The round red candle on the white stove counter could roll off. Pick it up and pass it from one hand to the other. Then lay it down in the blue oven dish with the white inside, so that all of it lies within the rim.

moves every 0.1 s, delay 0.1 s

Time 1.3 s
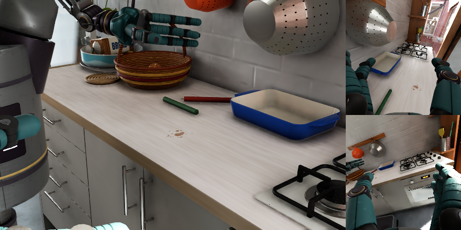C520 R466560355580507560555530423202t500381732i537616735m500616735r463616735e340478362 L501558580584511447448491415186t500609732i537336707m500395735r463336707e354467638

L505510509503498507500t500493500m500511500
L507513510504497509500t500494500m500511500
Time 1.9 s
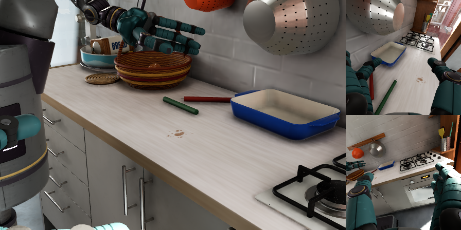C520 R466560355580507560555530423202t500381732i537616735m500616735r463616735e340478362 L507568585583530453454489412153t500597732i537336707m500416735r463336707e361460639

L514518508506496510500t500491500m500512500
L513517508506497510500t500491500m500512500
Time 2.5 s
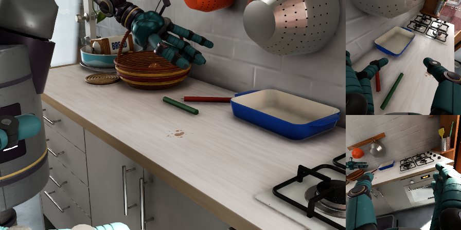C520 R467560355580507560555530423202t500381732i537616735m500616735r463616735e340478362 L516581590577552462462489408114t500581732i537336707m500439734r463336707e371459643

L509514510506496509500t500489500m500512500
L509513510506497509500t500490500m500512500
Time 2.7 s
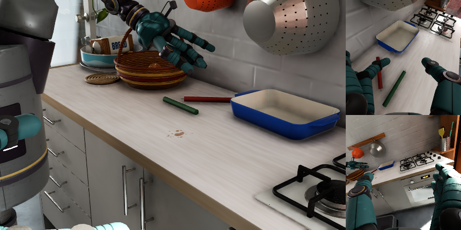C520 R467560355580507560555530423202t500381732i537616735m500616735r463616735e340478362 L518584592574559466465490407101t500575732i537336707m500446734r463336707e373460644

L508513512505496510500t500490500m500512500
L508512511505496510500t500488500m500512500e511512508
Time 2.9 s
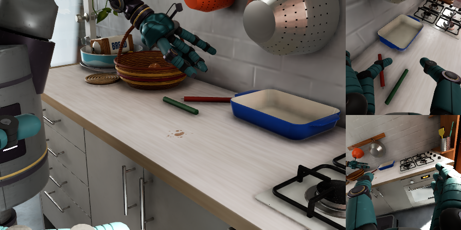C520 R466560355580507560555530423202t500381732i537616735m500616735r463616735e340478362 L520587595570565470468491406088t500569732i537336707m500453735r463336707e377460646

L507513512506496509500t500488500m500512500e511515508
L506512512506497509500t500488500m500512500e514511508
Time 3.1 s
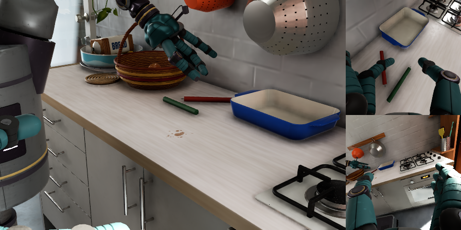C520 R467560355580507560556530423202t500381732i537616735m500616735r463616735e340478362 L522591597566570474471492405073t500562732i537336707m500461735r463336707e380462647

L505512514505496509500t500488500m500510500e519506506
L505511513505496509500t500488500m500505500e523501505
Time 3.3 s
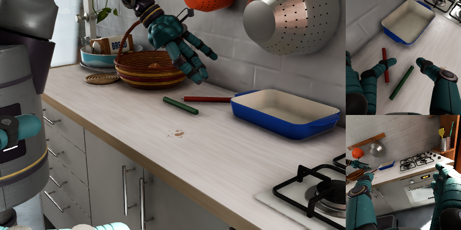C520 R467560355580507560555530423202t500381732i537616735m500616735r463616735e340478362 L523594600562576478474493404059t500555732i537336707m500468735r463336707e384462648

L504513515506496509500t500488500m500503500e527499504
L504513516506496510500t500488500e528497504
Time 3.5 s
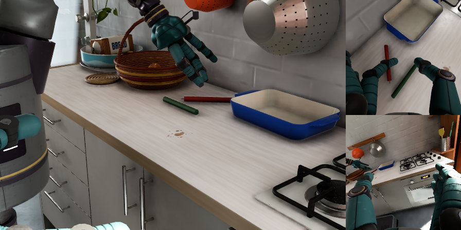C520 R467560355580507560555530423202t500381732i537616735m500616735r463616735e340478362 L524597603557580482478495403050t500548732i537336707m500470735r463336707e389461649

L503513516505496509500t500487500
L502514516505496509500t500487500m500501500
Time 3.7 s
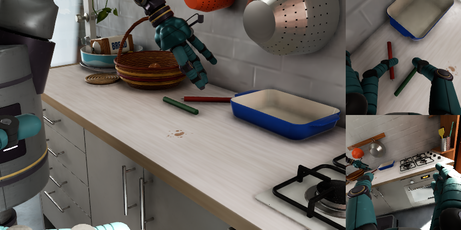C520 R467560355580507560555530423202t500381732i537616735m500616735r463616735e340478362 L524600606552584487481496402042t500541732i537336707m500471735r463336707e395461650

L501515517505497508500t500498499i500501501m500505499r500501501
L501515517504497508500t500494498i500507506m500513496r500507506
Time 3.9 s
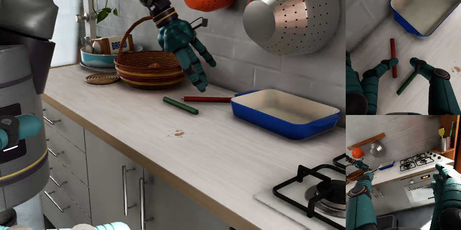C520 R467560355580507560555530423202t500381732i537616735m500616735r463616735e340478362 L525604610547588490483498401035t500535732i537336707m500472734r463336707e401460650

L500513516503498506500t500499500i500499500m500501500r500499500
L499512514503498504500t500494499i500502502m500503499r500502502
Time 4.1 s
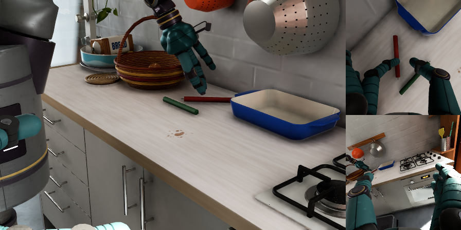C520 R467560355580507560555530423202t500381732i537616735m500616735r463616735e340478362 L525607613543590492485499401027t500534731i537340710m500479732r463340710e406459650

L499509511502499503500t500500501i500496497m500492502r500496497e508508504
L499508508502499502500t500498501e506509504
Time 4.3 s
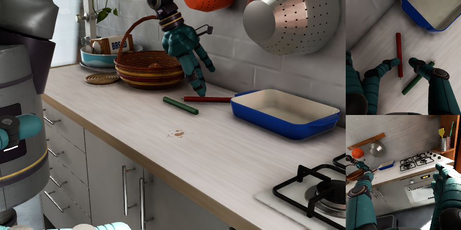C520 R467560355580507560555530423202t500381732i537616735m500616735r463616735e340478362 L525610615541591494486500401028t500532731i537338708m500476733r463338708e408460651

L499505506
L499503503t500499500m500498501
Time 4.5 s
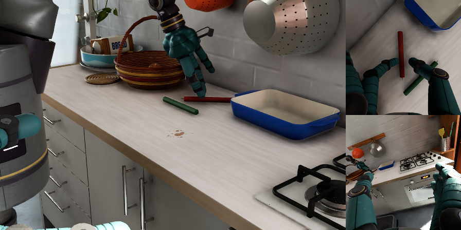C520 R467560355580507560555530423202t500381732i537616735m500616735r463616735e340478362 L525612617540591495486500401032t500532732i537336707m500472734r463336707e409462651

L499500502
hold
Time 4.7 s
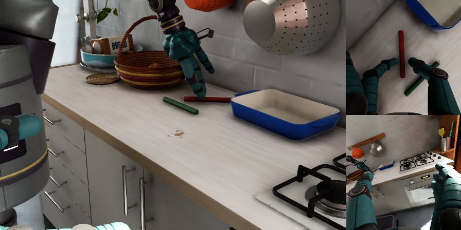C520 R467560355580507560555530423202t500381732i537616735m500616735r463616735e340478362 L525612617540591495486501401033t500531732i537336706m500471735r463336706e409462651

hold
hold
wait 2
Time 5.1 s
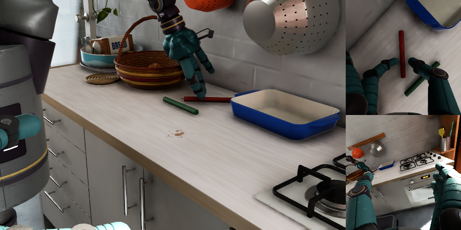C520 R467560355580507560555530423202t500381732i537616735m500616735r463616735e340478362 L525612617540591495486501401033t500531732i537336706m500471735r463336706e409462651

L498497500
L497496500
hold
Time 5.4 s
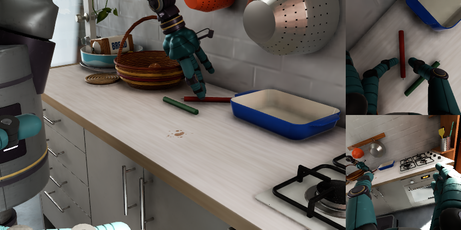C520 R467560356580507560555530423202t500381732i537616735m500616735r463616735e340478362 L525612617540591495486501401033t500531732i537336706m500471735r463336706e408462651

hold
hold
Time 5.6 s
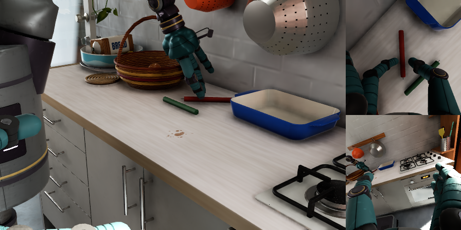C520 R467560355580507560555530423202t500381732i537616735m500616735r463616735e340478362 L524611617540591495486501401033t500531732i537336706m500471735r463336706e408461651

L499506503
L499514505
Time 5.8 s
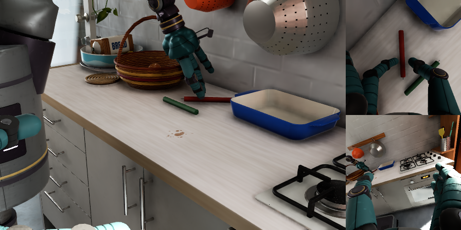C520 R467560355580507560555530423202t500381732i537616735m500616735r463616735e340478362 L524612618540591496486501401033t500531732i537336706m500471735r463336706e408462651

L499516505
R499498501 L499512504
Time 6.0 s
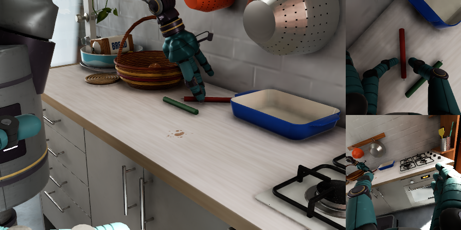C520 R467560355580507560555530423202t500381732i537616735m500616735r463616735e340478362 L525616619540591495486501401033t500531732i537336707m500471735r463336706e409466653

L498505503500500500500
hold
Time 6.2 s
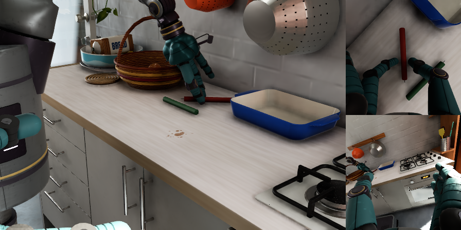C520 R467560355580507560555530423202t500381732i537616735m500616735r463616735e340478362 L525617619541591494486500401032t500531731i537336707m500471735r463336707e409466653

hold
L497503502501500500500t500501501
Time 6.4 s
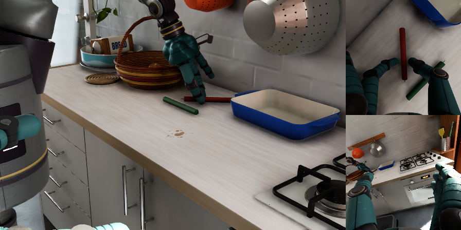C520 R467560355580507560555531423202t500381732i537616735m500616735r463616735e340478362 L525617619541591494486500401032t500531731i537336707m500471735r463336707e409466653

R499498501
hold
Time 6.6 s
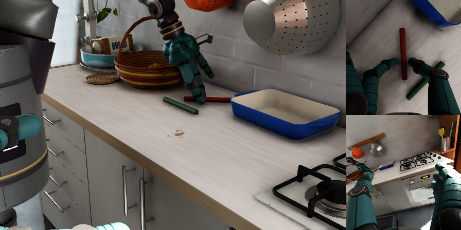C520 R467560355580507560556530423202t500381732i537616735m500616735r463616735e340478362 L525617619541591494486500401032t500531731i537336707m500471735r463336707e409466653

Lt500499501m500503500
Lt500496501m500505500
hold
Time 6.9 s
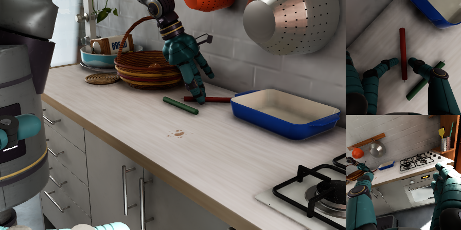C520 R467560355580507560555530423202t500381732i537616735m500616735r463616735e340478362 L525617619541591494486500401030t500531732i537336707m500472735r463336707e409466653

Lt500495500m500505500
Lt500495500m500505500
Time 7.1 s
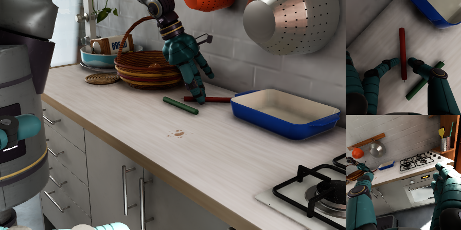C520 R467560355580507560555530423202t500381732i537616735m500616735r463616735e340478362 L525617618541591494486499401025t500529732i537336707m500476735r463336707e409466653

Lt500495500m500505500
Lt500495500m500505500
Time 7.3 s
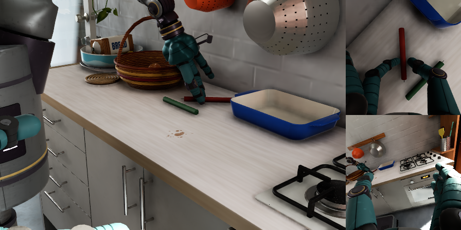C520 R467560355580507560555530423202t500381732i537616735m500616735r463616735e340478362 L525617618541591493486499401022t500528732i537336707m500478735r463336707e409466653

Lt500494500m500505500
Lt500494500m500505500
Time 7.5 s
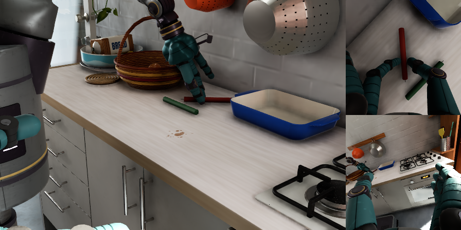C520 R466560355580507560555530423202t500381732i537616735m500616735r463616735e340478362 L525617618541591493486499401018t500527733i537336707m500481735r463336707e409466653

Lt500493499m500501500
Lt500494497i500501501m500507497r500501501
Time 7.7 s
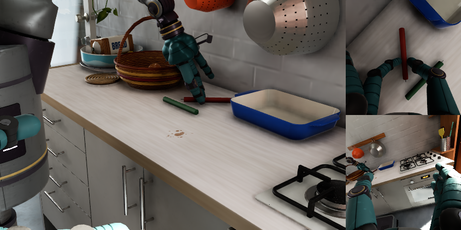C520 R466560355580507560555530423202t500381732i537616735m500616735r463616735e340478362 L524617618541591493486499401016t500527733i537336707m500483735r463336707e409466653

Lt500487494i500505504m500518492r500505504
Lt500480492i500510509m500528487r500510509
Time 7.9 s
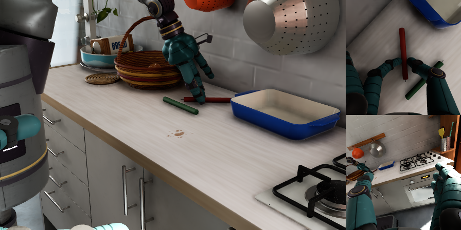C520 R466560355580507560555530423202t500381732i537616735m500616735r463616735e340478362 L524617618541591493486499401014t500526732i537336707m500483735r463336707e409466653

Lt500479492i500510508m500529486r500510508
Li500510508r500510508
